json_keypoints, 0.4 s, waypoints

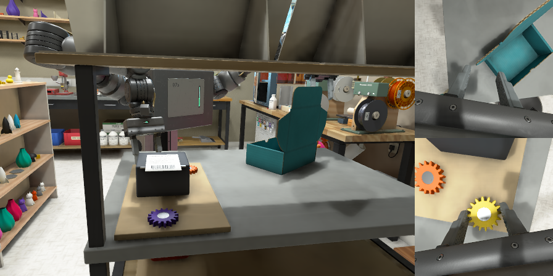R 421 -387 38, 33 -7 -94, -22 -98 0, 56. L 678 167 226, 32 -38 -87, -77 -63 -1, 45. Base. Camera 1087 -806 289, -69 69 -23, 70 71 3
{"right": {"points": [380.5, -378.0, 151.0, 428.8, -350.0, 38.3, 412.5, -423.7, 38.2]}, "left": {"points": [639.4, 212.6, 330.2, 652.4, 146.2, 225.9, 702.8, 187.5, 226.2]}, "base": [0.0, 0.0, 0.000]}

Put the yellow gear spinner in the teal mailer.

{"right": {"points": [443.1, -247.7, 196.9, 486.0, -217.6, 84.1, 481.4, -283.0, 83.9]}, "left": {"points": [638.7, 213.1, 330.6, 651.8, 146.7, 226.3, 702.2, 188.0, 226.6]}}
